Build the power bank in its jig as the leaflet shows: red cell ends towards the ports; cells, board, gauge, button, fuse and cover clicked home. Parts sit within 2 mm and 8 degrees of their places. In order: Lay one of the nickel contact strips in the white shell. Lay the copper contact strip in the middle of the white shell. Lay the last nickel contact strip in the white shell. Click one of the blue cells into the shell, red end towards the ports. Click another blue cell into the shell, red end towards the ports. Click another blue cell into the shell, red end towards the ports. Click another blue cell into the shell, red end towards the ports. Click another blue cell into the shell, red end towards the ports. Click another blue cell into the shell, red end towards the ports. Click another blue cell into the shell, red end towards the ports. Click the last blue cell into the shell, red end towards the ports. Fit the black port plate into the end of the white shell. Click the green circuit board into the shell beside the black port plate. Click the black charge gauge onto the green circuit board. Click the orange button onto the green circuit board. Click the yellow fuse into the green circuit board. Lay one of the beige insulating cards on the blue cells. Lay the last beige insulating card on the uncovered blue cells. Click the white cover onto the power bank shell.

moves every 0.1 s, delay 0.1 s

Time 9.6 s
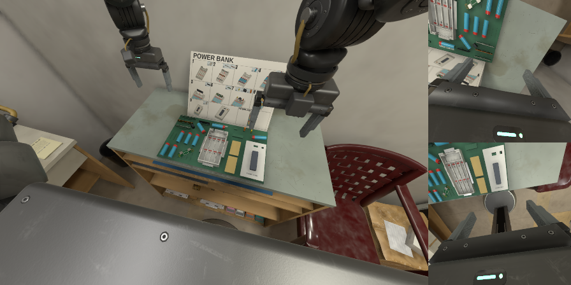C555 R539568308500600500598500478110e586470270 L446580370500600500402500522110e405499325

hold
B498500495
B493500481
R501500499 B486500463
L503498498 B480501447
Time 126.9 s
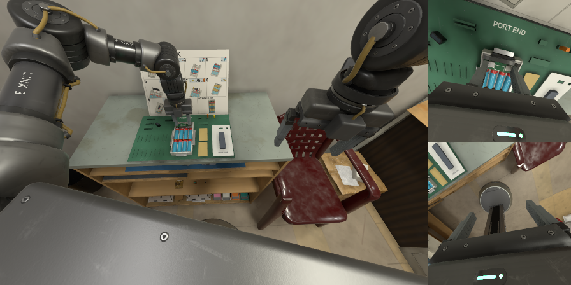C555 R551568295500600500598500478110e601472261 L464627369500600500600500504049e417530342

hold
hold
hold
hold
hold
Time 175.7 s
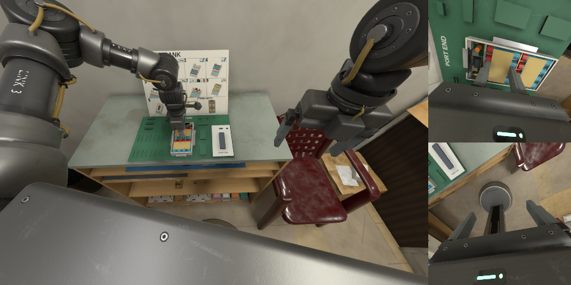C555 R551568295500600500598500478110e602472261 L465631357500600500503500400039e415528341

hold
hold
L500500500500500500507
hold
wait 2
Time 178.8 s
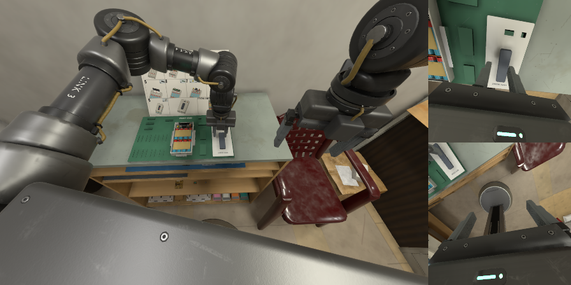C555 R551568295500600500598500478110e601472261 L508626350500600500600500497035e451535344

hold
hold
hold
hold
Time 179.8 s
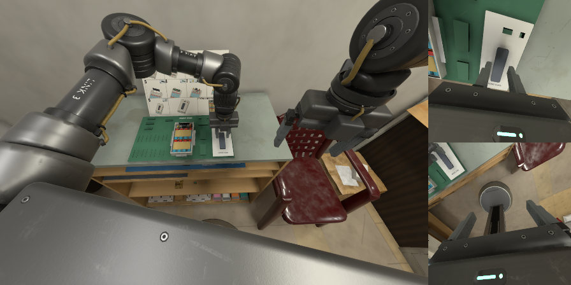C555 R551568295500600500598500478110e602472261 L510629349500600500600500503035e454537344

L499513500
L500510500
L500505500
hold
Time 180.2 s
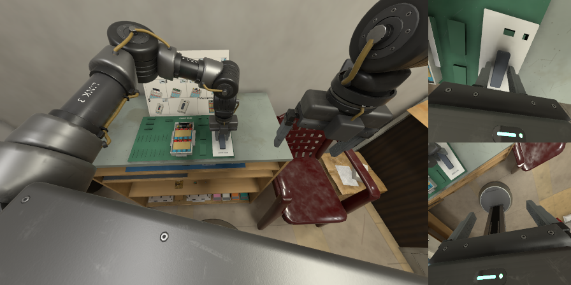C555 R551568295500600500598500478110e602472261 L510633350500600500600500503035e454540344

hold
L500500500500500500481
hold
hold
hold
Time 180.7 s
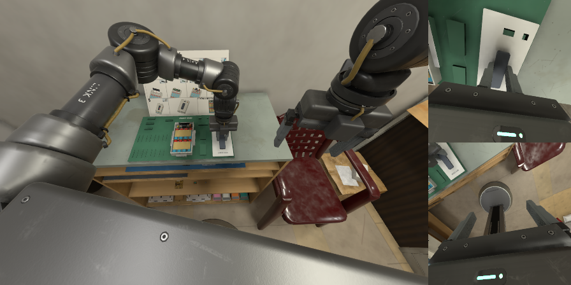C555 R551568295500600500598500478110e602472261 L510633350500600500600500503025e454540344

L500499500
L500492500
L499485500e496487499
L493480500e491482499
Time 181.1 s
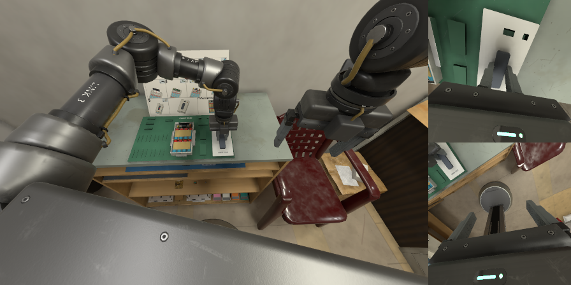C555 R551568295500600500598500478110e602472261 L510630349500600500600500503025e454538344

L485480500e486477498
L475481501e477474498
L466484502e467479499
L455492502e457488500
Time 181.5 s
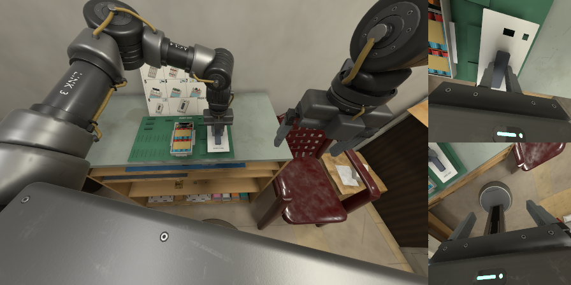C555 R551568295500600500598500478110e601472261 L503624350500600501600500503025e449531344

L447500502e450497500
L442506503e446501498
L443507503e447502495
L449507502
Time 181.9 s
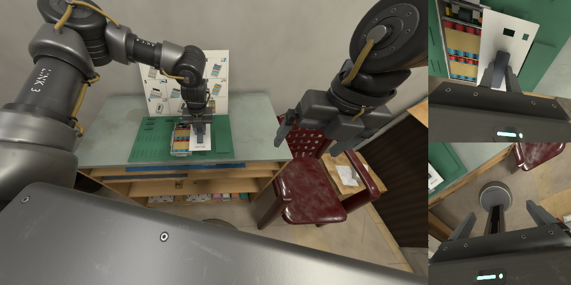C555 R551568295500600500598500478110e602472261 L480624351500600500600500503025e425529343

L457505501
L467504501
L477503501
L488501501
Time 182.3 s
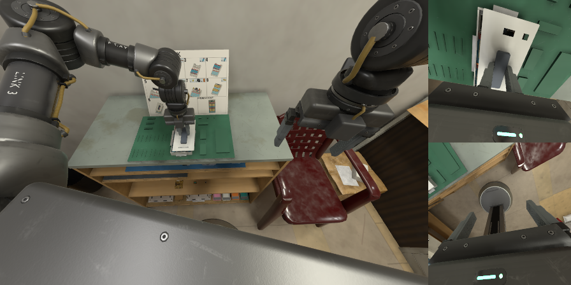C555 R551568295500600500598500478110e602472261 L466626352500600500600500503025e413530341

L495500500
hold
hold
hold
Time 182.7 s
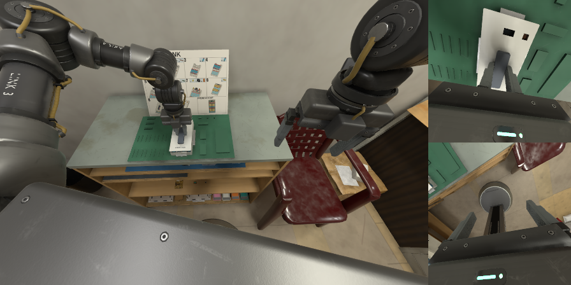C555 R551568295500600500598500478110e602472261 L465626352500600500600500503025e411530340

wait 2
L500501500
hold
L500503501
L500504501
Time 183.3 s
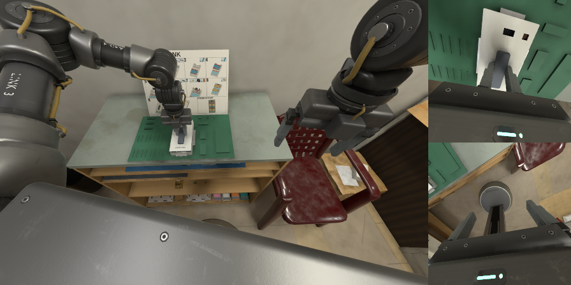C555 R551568295500600500598500478110e602472261 L465626352500600500600500503025e411530340

L500506500
L501506499
L501505500
L500502500
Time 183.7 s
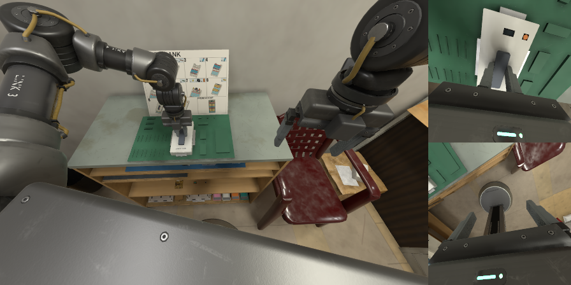C555 R551568295500600500598500478110e602472261 L465628352500600500600500503025e412532341

L500500500
hold
hold
hold
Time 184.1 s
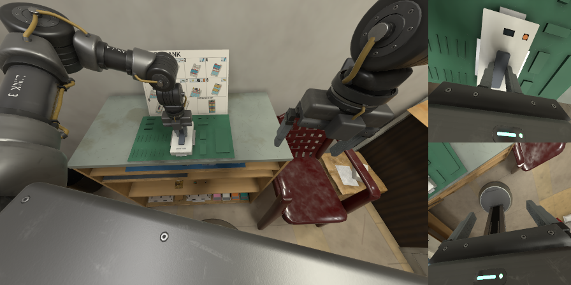C555 R551568295500600500598500478110e602472261 L465628352500600500600500503025e412532341

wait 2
L500503500
L500506500
L500508500
L500511500
hold
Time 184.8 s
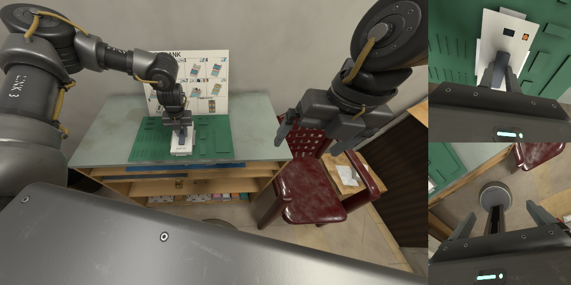C554 R551568295500600500598500478110e602472262 L465629353500600501600500503025e412532342

hold
L499505500
L499501500
L499500500
hold
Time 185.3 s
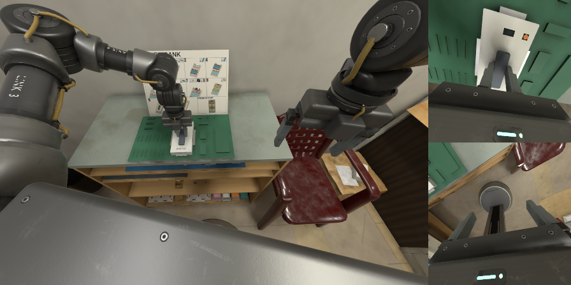C555 R551568295500600500598500478110e602472261 L465628352500600501600500503025e411532341

hold
hold
hold
L500500501499500500510
L500500500499500500509
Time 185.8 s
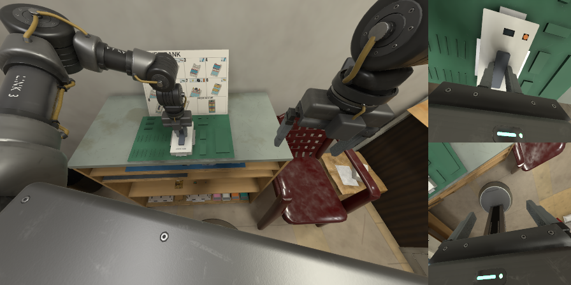C555 R551568295500600500598500478110e602472261 L465628352500600500600500503025e411532341

hold
hold
hold
L500499500
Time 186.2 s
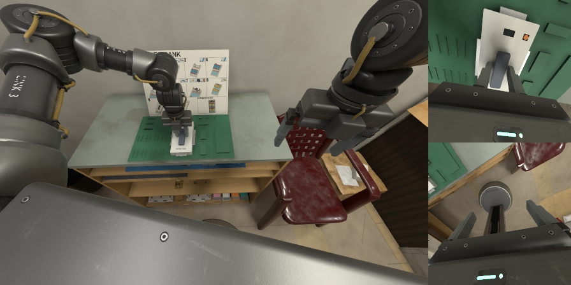C555 R551568295500600500598500478110e602472261 L465629352500600500600500503034e412532341

L500496500
L500490500
L500481500
L500472500
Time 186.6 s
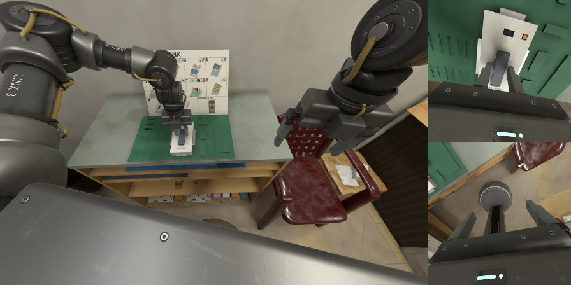C555 R551568295500600500598500478110e602472261 L465626352500600500600500503034e411531341

L500467500
L500465499
L500468499
L500475500500500500500e498481493
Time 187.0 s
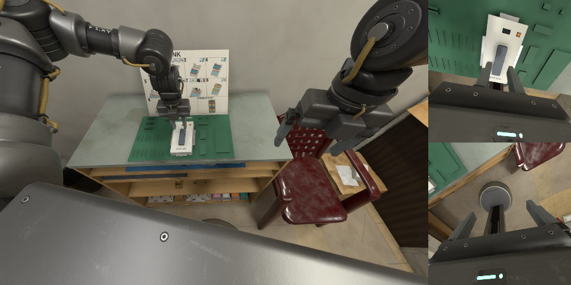C555 R551568295500600500598500478110e602472261 L465612352500600500600500503034e409522338

L500484500
hold
hold
hold
